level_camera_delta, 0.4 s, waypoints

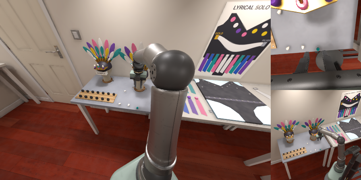R 21 419 545, 0 100 1, 99 0 -16, 32. Base. Head -27 40. Camera 612, 0 64 77, 100 0 0

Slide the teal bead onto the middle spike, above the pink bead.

R497630440500500500500 B500500500
